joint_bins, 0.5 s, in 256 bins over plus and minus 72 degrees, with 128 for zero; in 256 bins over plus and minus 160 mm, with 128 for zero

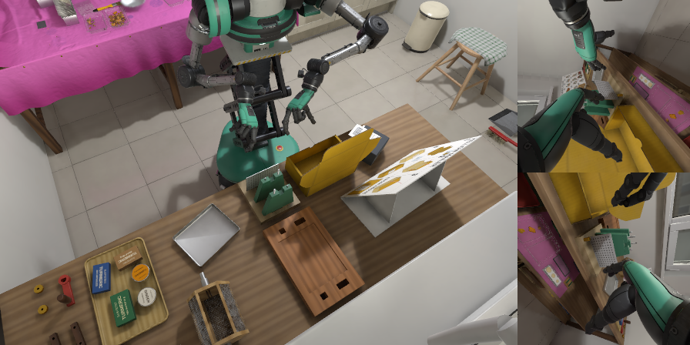R joints -1 22 -18 135 -17 -88 -4, 414 -240 921, 15 -56 -81, 97 25 1, 96, tips 15 -12 123, 24 105 124, 6 106 125, -10 40 66, -21 39 60. L joints 71 39 -80 116 47 -50 -15, 476 -23 970, 57 3 -82, -7 100 0, 96, tips 15 12 123, 24 -105 124, 6 -106 125, -10 -40 67, -21 -39 60. Torso joints 299. Base. Camera 1139 -494 1883, -49 23 -84, 38 92 3

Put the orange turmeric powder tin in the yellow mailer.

128 128 128 128 128 128 128 255 128 128 128 128 128 128 128 128 128 128 128 128 128 128 128 128 128 128 128 128 128 128 255 128 128 128 128 128 128 128 128 128 128 128 128 128 128 128 128 146 75 127
